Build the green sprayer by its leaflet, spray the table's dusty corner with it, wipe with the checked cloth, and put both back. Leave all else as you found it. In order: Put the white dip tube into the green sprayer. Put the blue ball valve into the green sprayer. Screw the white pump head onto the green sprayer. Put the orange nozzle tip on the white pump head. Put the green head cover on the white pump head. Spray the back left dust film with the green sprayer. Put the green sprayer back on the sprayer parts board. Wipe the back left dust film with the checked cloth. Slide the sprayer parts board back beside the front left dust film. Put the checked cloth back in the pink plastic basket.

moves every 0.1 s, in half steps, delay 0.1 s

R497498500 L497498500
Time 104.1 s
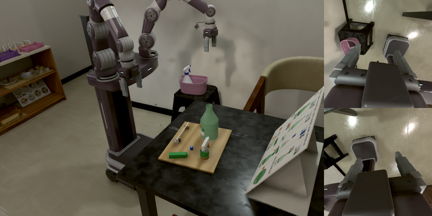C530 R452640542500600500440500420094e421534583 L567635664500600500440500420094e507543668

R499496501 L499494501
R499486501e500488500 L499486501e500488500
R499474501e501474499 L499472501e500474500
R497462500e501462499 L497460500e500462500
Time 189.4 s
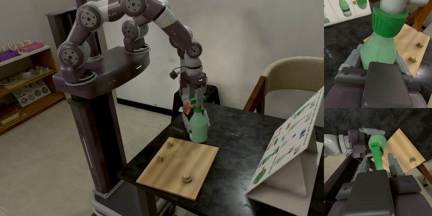C530 R525638497502600499540498408054e473532498 L527670493515538409401504486081e514579548

R503550503500500500500
R500536500
R497516500
hold
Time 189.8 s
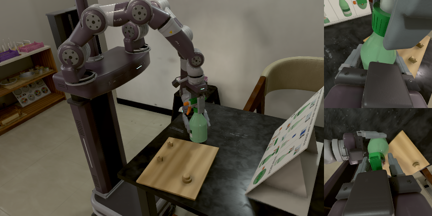C530 R526647497501600499540499408054e477539498 L527670493515538409401504486081e514579548

hold
hold
R497498500500500500460
R497498500500500500460
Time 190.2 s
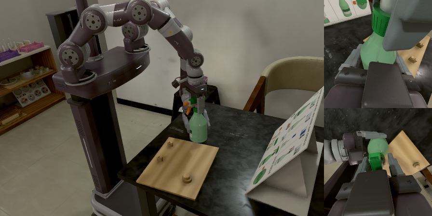C530 R526647497501600499540498408054e477539498 L527670493515538409401504486081e514579548

R497498500500500500460
R497500500500500500490
R497500500500500500490
R497500500500500500490
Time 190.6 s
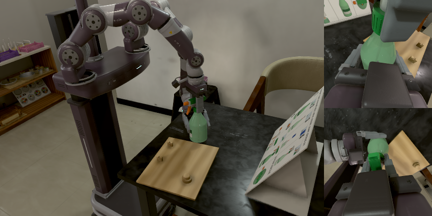C530 R526647497501600499540498408034e477539498 L527670493515538409401504486081e515579548

hold
hold
hold
hold
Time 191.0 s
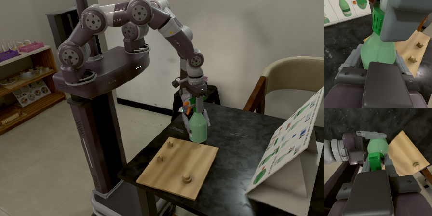C530 R526647497501600499540498408034e477539498 L527670493515538409401504486081e515579548

hold
Le482500510
Le468502516
Le466504517
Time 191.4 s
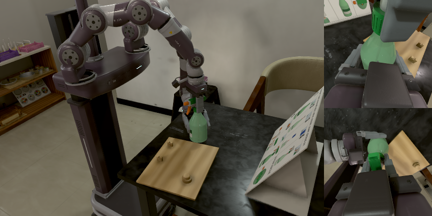C530 R526647497501600499540499408034e477539498 L527670493515538409401504486081e513579549

Le466504517
Re500502500 Le472504514
hold
hold
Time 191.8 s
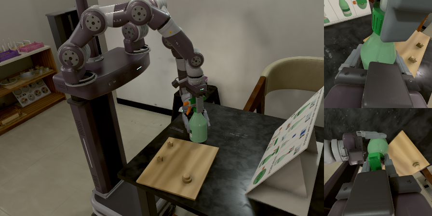C530 R526647497501600499540498408034e476540498 L527670493515538409401504486081e506580552

hold
L497498500500500500513
hold
L497498500
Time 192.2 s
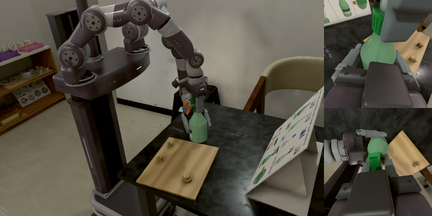C530 R526647497501600499540498408034e477539498 L527670493515538409401504486094e506580552

hold
L496494513
Re501502499 L491486544e517482525
R497490497e501504499 L487480568e531474539
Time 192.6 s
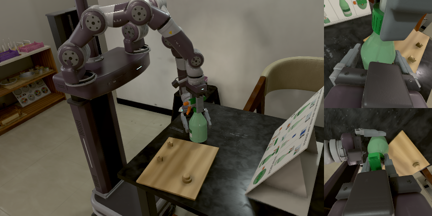C530 R526647497501600499540499408034e477539498 L527669495515538409401504486094e506580553

R498468490e496498499 L487478577e537474548
R501452479499512499500e489488494 L488482561e530482544
R495452468496534499500 L493488530e517490522
R490464459490558499500 L491494497506498503500
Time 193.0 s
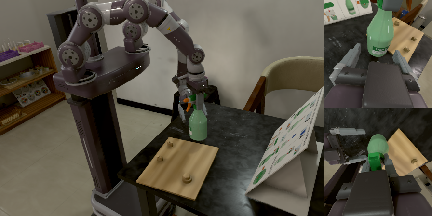C530 R526641494501600498534498406034e474538497 L525665509515538409401504485094e512575562

R485474452486574500500 L484492468518490510500
R483480452484584499500 L473488451527482512500
R483480449483588497500 L468482444526478511500
R481484451483586495500e499500493 L467482445520476508500e447446411
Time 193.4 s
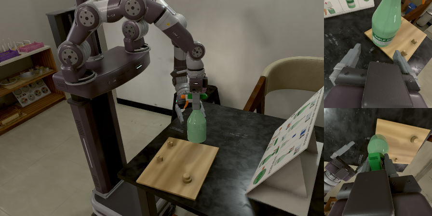C530 R523637484497599488480488403034e472534495 L521664501520551416403500477094e509567554

R483490452480586492500 L473480445513472504500
R485494452479586490500 L474478444506470500497
R484500453477584489500 L474478444499468499500
R484502453477582486500 L475474445490466499500
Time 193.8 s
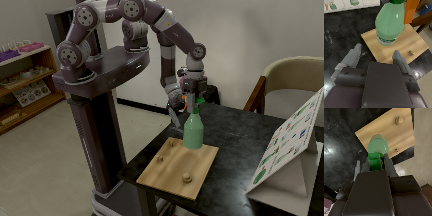C530 R520635474491597477426478436034e472534493 L516660489535558426410500457091e495558536

R484508453477582483500 L477470444482464496500
R484512453476582482500 L478468445475462497500
R484516453472582480500 L478462448467460499500
R484516453470580479500 L478456451462458502500
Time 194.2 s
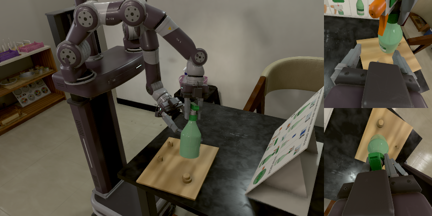C530 R517638464485594468402482493034e473538490 L511654477554547430424492435091e478558526

R485516455470578476500 L481450454456454502500
R488512463476564479500 L484446459451452502500
R493504482486534489500 L484444462448452502500
L486454472456462502500
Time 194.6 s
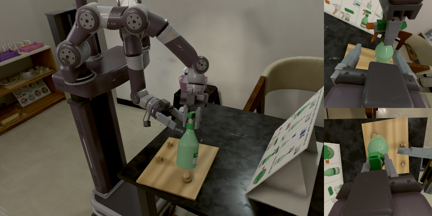C530 R514642455480589460410500544034e474544488 L507643468576527440449467421091e463561521

L491476489476478502500
hold
hold
hold
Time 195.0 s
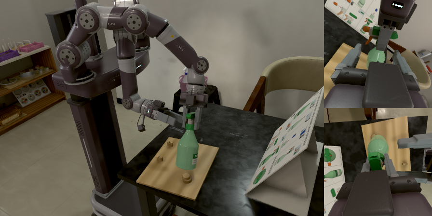C530 R514642455480589460410500544034e475544488 L506639465583519448460454420091e457563518

hold
L515504490504498496500
L534510477507496493500
L544512473
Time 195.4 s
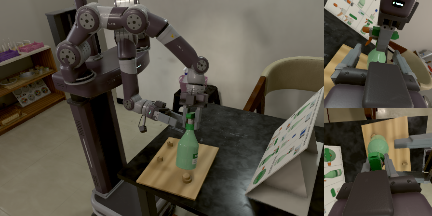C530 R514642455480589460410500544034e475544488 L508640463584518449460457419091e458564518

R500498500499502501500 L541510476
L539506477
L537506480
L523502488
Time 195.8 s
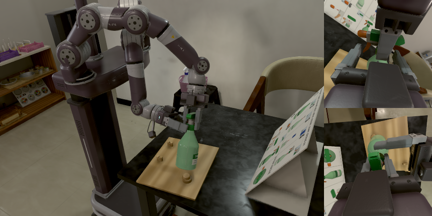C530 R514642455480589460411500545034e475545487 L517642457585518450460458418091e464569515

hold
hold
L499498501
hold
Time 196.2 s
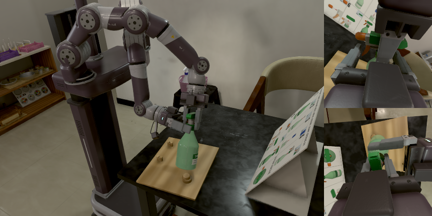C530 R514642455480589460411500545034e475544487 L519643456585518450460458418091e466570514

L500498500501500501463
L499498501
hold
hold
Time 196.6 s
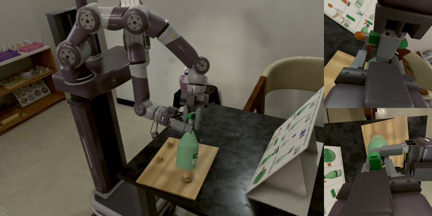C530 R514642455480589460411500545034e475544488 L519643456584519450460459418056e466569514

L499498504499500499532
hold
hold
hold
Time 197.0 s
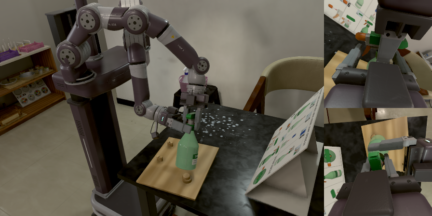C530 R514642455480589460411500545034e475545488 L519643456584518450460459418088e466570514

L499498501500500500466
hold
hold
hold
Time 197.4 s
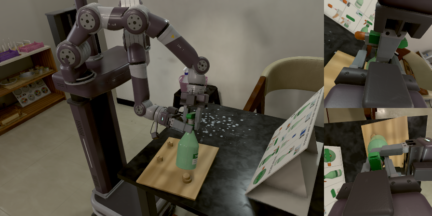C530 R514642455480589460411500545034e475544488 L519643456584518450460459418056e466570514

L500498503500500500532
hold
hold
hold
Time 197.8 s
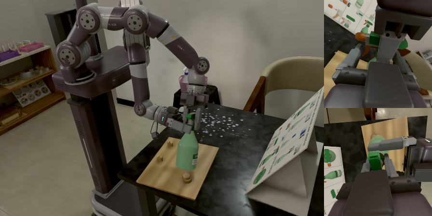C530 R514642455480589460411500545034e475545487 L519643456584518450460459418088e466570514

L499498501500500500466
hold
hold
hold
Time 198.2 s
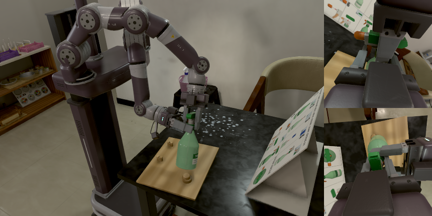C530 R514642455480589460411500545034e475544488 L519643456584519450460459418056e466570514

L499498504497498500532
hold
hold
hold
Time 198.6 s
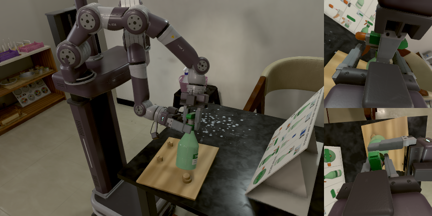C530 R514642455480589460411500545034e475545488 L519643456585518450461458418088e466570514

hold
hold
hold
Re501504501 Le504492484
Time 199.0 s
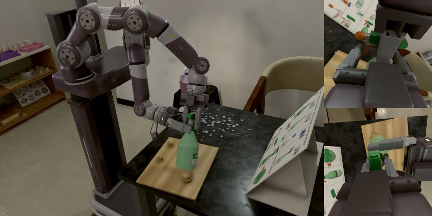C530 R514642455480589460411500545034e475544487 L519643456585518450461458418088e466570514

Le504486476
Re500504500 Le504488473
L483494511
L454486527
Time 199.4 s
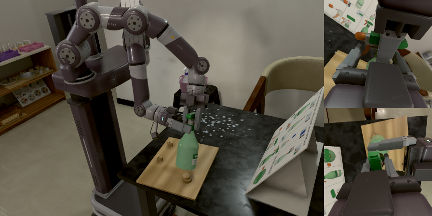C530 R514642455479589460411500545034e475545488 L519643456585518450461458418088e467568510

L431482542
L424482546
L442486536501500499500
R499496501 L470492519
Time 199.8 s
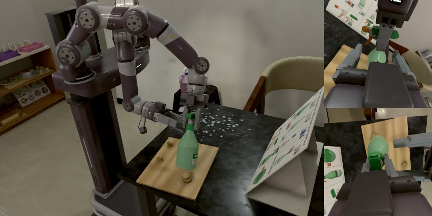C530 R514642455480589460411500545034e474545488 L505640464584519450460458418088e458563512

L502496533497502506500
L521498579490508518500
R500492506506482506500 L538498613485508527500
R502486513520452517500 L555502621483500528500
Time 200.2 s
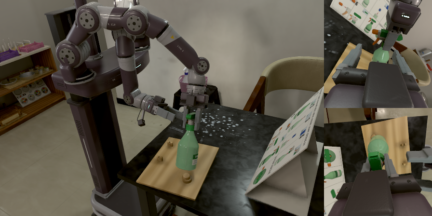C530 R514642454480589460410499544034e474545487 L506639475581524446461452421088e457559515

R502482516529428525500 L573508614482490530500
R502482513531420525500 L587514605482480530500
R502482510530418521500e496488493 L594516601480474528500e608496524
R502482513530418518500 L596516602479468527500
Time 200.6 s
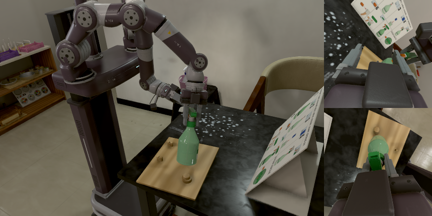C530 R515639457484594470402481491034e473540486 L522642499579534449480435427088e474554524

R500486514527416515500 L594514601475466526500
R500488514526414511500 L596514602472464526500
R502494513524414510500 L593514602471462524500
R503498514523412508500 L590512602471464521500
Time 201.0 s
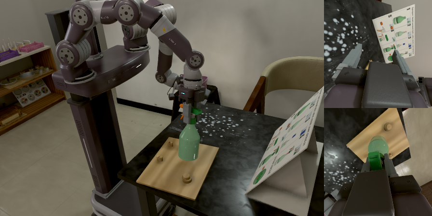C530 R516637460491598482429481433034e470536484 L543645520582541461511421440088e497553535

R502504513520412505500 L577514601471466521500
R502508513518412501500 L559516606473466521500
R500512511517412500500 L534520609478464526500
R500512511516410496500 L511524612483460534500
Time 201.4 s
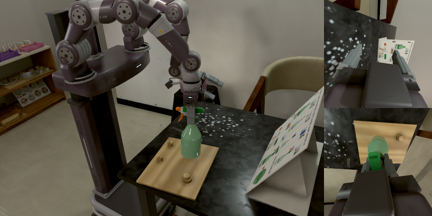C530 R517639463497600493485492401034e469534482 L558649542583548473537415463088e512553554

R499512510513422496500 L487528616489456540497
R500512508508442494500 L463532621491452544500
R499514504504466496500 L443534621492448545500
R499516501501486499500 L430534622489446545500
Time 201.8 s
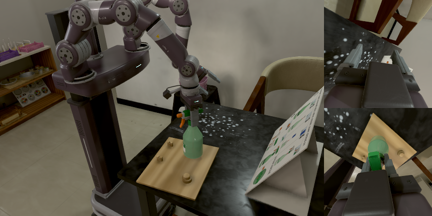C530 R517643465503600501534500406034e469535479 L554656567572569492568428489085e516548569

R497514500 L425532622488440544496
L422534622485436544500
L425532617483434543500
L426530612483432540500
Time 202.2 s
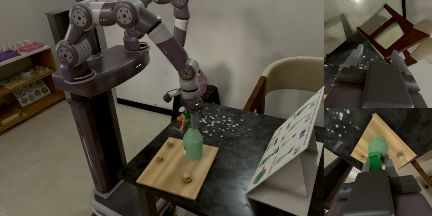C530 R517645465503600501537500407034e470537479 L538663592546588508583454530081e516543586

L428528608482432538497
L429526607481432537500
L429526604478432534500
L430526603476432533500
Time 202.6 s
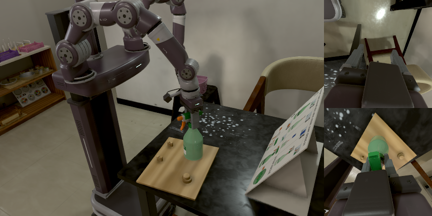C530 R517645465503600501537500407034e470537479 L523669615516598509566483573078e512543606

L443518578480446526500
L471506538492472514500
L494498509499492504497
L501496499500500500497
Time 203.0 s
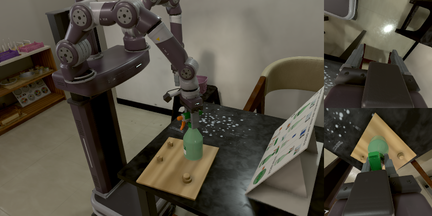C530 R517645465503600501537500407034e470537479 L513673628500600500542500591078e507546621

L500498500500502500497
hold
hold
L499498499
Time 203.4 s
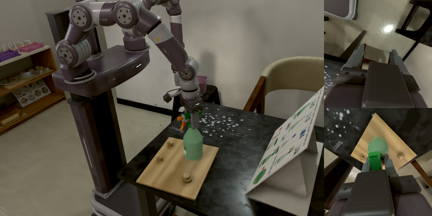C530 R517645465503600501537500407034e470537479 L514673628500600500542500591075e507546621

hold
hold
hold
hold
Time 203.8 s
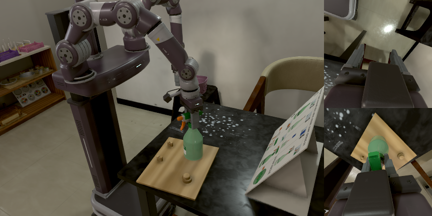C530 R517645465503600501537500407034e470537479 L514673628500600500543500591075e507546621

hold
L499498499
hold
hold
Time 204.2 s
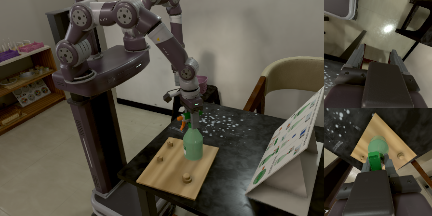C530 R517645465503600501537500407034e470537479 L514673628500600500543500591075e507546621

hold
R497496500
hold
hold
